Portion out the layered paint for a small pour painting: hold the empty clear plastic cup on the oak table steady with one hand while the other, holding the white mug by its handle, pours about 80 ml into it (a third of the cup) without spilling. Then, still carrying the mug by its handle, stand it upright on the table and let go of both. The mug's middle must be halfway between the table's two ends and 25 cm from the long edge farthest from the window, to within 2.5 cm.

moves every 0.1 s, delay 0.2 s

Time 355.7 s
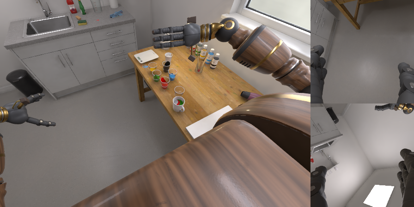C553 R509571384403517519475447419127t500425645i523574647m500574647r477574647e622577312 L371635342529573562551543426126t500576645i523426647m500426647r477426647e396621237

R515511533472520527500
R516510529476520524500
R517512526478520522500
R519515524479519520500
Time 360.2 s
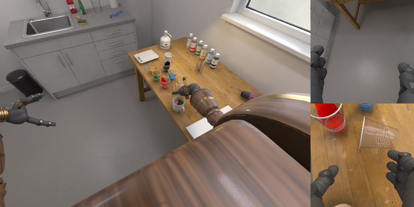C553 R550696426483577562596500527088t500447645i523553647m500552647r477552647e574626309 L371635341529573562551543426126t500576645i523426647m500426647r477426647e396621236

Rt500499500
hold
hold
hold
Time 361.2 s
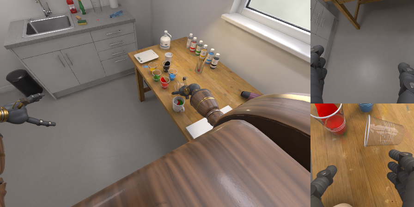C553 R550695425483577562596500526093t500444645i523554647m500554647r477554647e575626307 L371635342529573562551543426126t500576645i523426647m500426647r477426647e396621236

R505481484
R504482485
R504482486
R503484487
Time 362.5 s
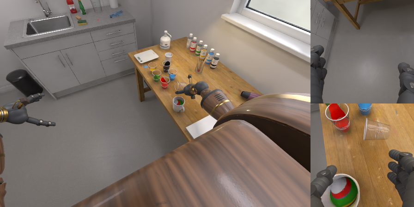C553 R554679412483577562596500526093t500444645i523554647m500555647r477555647e593624296 L371635341529573562551543426126t500576645i523426647m500426647r477426647e396621236

R500499500e504505501 L500506499e500508500
Re505506501 L500508500e500509500
Re505506502 L500508500e500510500
Re506507502 L501511500e500512500
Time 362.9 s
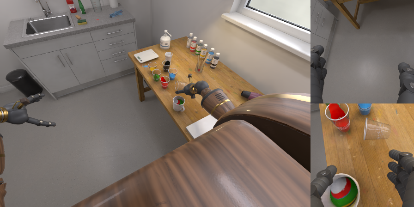C553 R554677412483577562596500526093t500444645i523554647m500555647r477555647e594624297 L371635341529573562551543426126t500576645i523426647m500426647r477426647e396621236

Re507508502 L500512500e500513500
Re507509502 L500514500e500515500
Re508509503 L500515500e500516500
R500499500e508510503 L500516500e500517500
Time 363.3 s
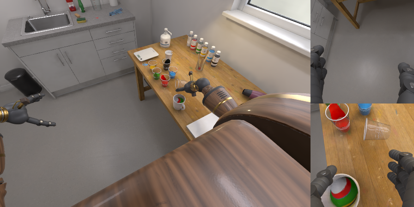C553 R554672412483577562596500526093t500444645i523554647m500555647r477555647e597622297 L371635342529573562551543426126t500576645i523426647m500426647r477426647e396621237

Re509510504 L500517499e500518500
Re509510504 L500519499e500520500
Re509511505 L500520500e500520500
Re509510505 L500520500e500521500
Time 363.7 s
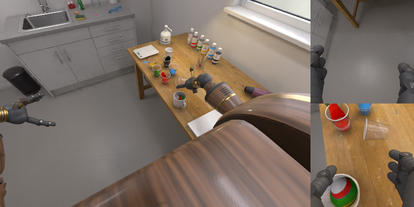C553 R554664412483577562596500526093t500444645i523554647m500555647r477555647e600619299 L371635342529573562551543426126t500576645i523426647m500426647r477426647e396621236

Re509510505 L500520500e500521500
Re509510505 L500521500e500521500
Re508509506 L500522499e501521499
Re508509505 L500522499e501521499
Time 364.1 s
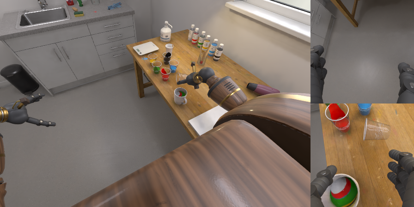C553 R554655412483577562596500526093t500444645i523554647m500555647r477555647e604614301 L371635342529573562551543426126t500576645i523426647m500426647r477426647e396621236

Re508509506 L500522500e501521500
Re508509506 L500522500e501521500
Re507508506 L500521500e500521500
Re507508506 L500521500e500521500
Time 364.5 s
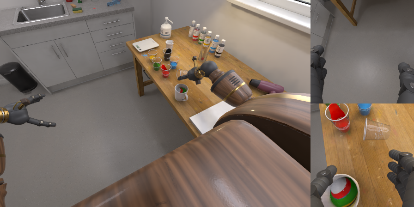C553 R554646412483577562596500526093t500444645i523554647m500555647r477555647e608609303 L371636342529573562551543426126t500576645i523426647m500426647r477426647e396622236

Re507508506 L501520500e500521500
Re506508506 L501519499e500520500
Re506508506 L500518499e500519500
Re506508505 L500517500e499519500
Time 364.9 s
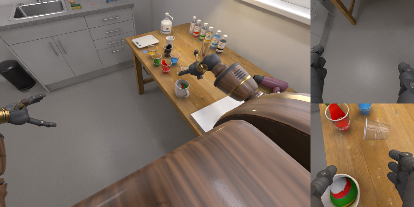C553 R554637413483576562596500526093t500444645i523554647m500555647r477555647e611604306 L371636342529573562551543426126t500576645i523426647m500426647r477426647e396622236

Re505508505 L500516500e499519501
Re505508505 L500515500e499519501
R500500500e504507504 L500513500e499516500
Re503505503 L500511500e500513500
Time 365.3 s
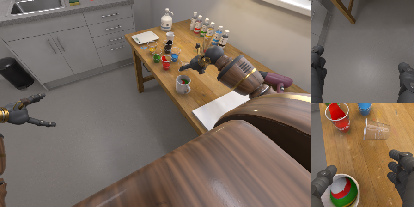C553 R554628412483577562596500526093t500444645i523554647m500555647r477555647e613599308 L371635342529573562551543426126t500576645i523426647m500426647r477426647e396621236

Re502505503 L500510499e500510500
R500500499e502504502 L500509499e500509500
Re501503502 L500507500e500507500
L500505500e500505500
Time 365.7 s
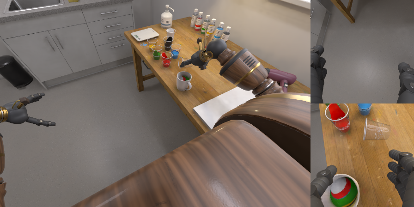C553 R554622412483577562596500526093t500444645i523554647m500555647r477555647e615595310 L371634342529573562551543426126t500576645i523426647m500426647r477426647e396621237

L500504500e500504500
hold
hold
hold
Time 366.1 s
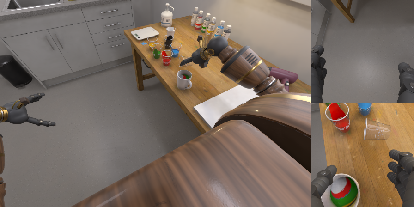C553 R554619412483577562596500526093t500444645i523554647m500555647r477555647e615594310 L371634342529573562551543426126t500576645i523426647m500426647r477426647e396621237

hold
R500501502500498498500t500501500
R500500504499496496500t500506500i500497500m500498500r500498500
R498499507498494494500t500502500i500498500
R498499509498492492500t500507500i500497500m500497500r500497500
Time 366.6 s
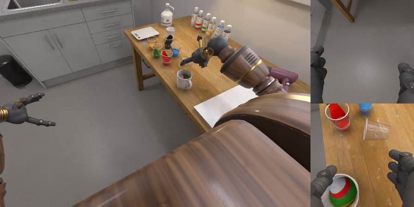C553 R554619413483577561596498528093t500444645i523554647m500555647r477555647e614594311 L371634342529573562551543426126t500576645i523426647m500426647r477426647e396621237

R497500511497490490500t500499500i500499500
R497500513497488489500t500505500i500496500m500497500r500497500
R496499514497487488500t500497500i500500499m500501500r500501500
R496499514497487487500t500498500i500501500m500501500r500501500
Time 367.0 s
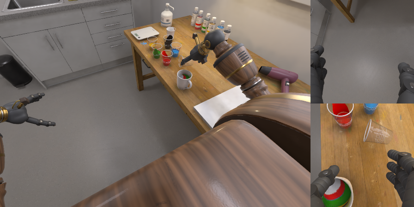C553 R553619417485582556590488542087t500448645i523552647m500552647r477552647e605601316 L371634342529573562551543426126t500576645i523426647m500426647r477426647e396621237

R496499514497488487500i500502500m500501500r500501500
R496499513497488487500
R496499513497487488500
R496499514497487488500
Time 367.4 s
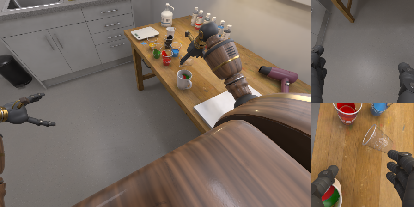C553 R551619424491587549576474559088t500447645i523552647m500552647r477552647e590606324 L371634342529573562551543426126t500576645i523426647m500426647r477426647e396621237

R497499514497488487500
R496500513497488487500
R496500513497487487500
R496499514496487488500
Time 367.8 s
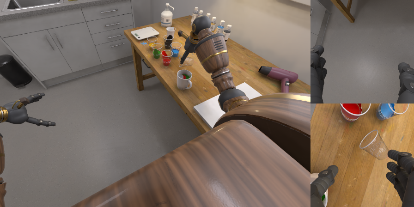C553 R550619430499590543557465574089t500447645i523552647m500552647r477552647e576605331 L371634342529573562551543426126t500576645i523426647m500426647r477426647e396621237

R496499514497487488500
R496499513497487487500
R497500513497488487500
R497502513497488488500
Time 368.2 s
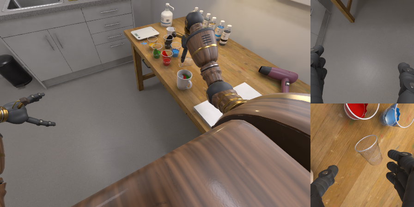C553 R548619436508592539533461586089t500447645i523552647m500552647r477552647e564601337 L371634342529573562551543426126t500576645i523426647m500426647r477426647e396621237

R499507513497487488500
R501511513497488488500
R503515511498490490500
R503516508498491492500
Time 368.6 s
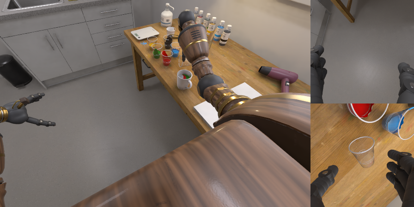C553 R548621442518592536509462592089t500447645i523552647m500552647r477552647e555596341 L371634342529573562551543426126t500576645i523426647m500426647r477426647e396621237

R503513506499494494500
R503509504500496496500
hold
hold
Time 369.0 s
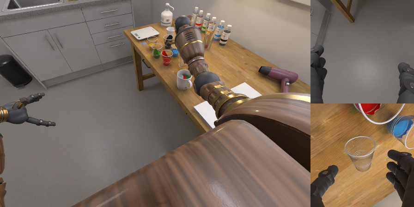C553 R549627445524590536494465593089t500447645i523552647m500552647r477552647e551594342 L371634342529573562551543426126t500576645i523426647m500426647r477426647e396621237

hold
hold
R501504501
R503509503
R504514506
